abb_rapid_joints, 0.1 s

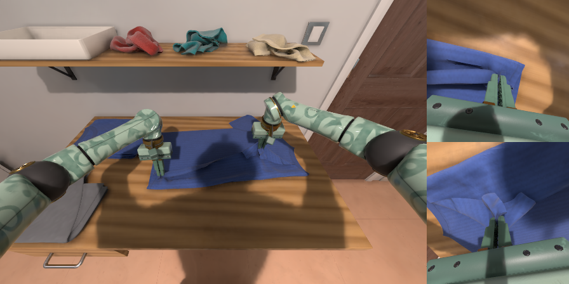R joints 85 27 -87 64 -131 92 -169, 628 -208 852, 12 0 -99, 0 100 0, 4. L joints 70 28 -68 68 121 -125 86, 515 209 815, -32 -3 -95, -9 100 0, 4. Torso joints 293. Base. Head 0 45. Camera 166 0 1331, 71 0 -70, 0 -100 0
T_ROB_R: MoveAbsJ [85.3,27.2,-86.6,64.4,-131.4,91.6,-168.9], vmax, fine, tool0;
T_ROB_R: g_MoveTo 3.9;
T_ROB_L: MoveAbsJ [70.1,28.0,-68.5,68.5,120.6,-125.4,86.3], vmax, fine, tool0;
T_ROB_L: g_MoveTo 3.9;
Set_torso [293.1];
Set_base [0.0,0.0,0.0];
Set_head [0.0,44.8];

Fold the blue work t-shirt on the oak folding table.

T_ROB_R: MoveAbsJ [82.9,23.3,-86.2,56.2,-130.7,87.6,-170.9], vmax, fine, tool0;
T_ROB_R: g_MoveTo 0.7;
T_ROB_L: MoveAbsJ [70.0,24.8,-68.1,61.1,119.5,-125.4,82.3], vmax, fine, tool0;
T_ROB_L: g_MoveTo 2.9;
Set_base [0.2,-0.1,0.0];
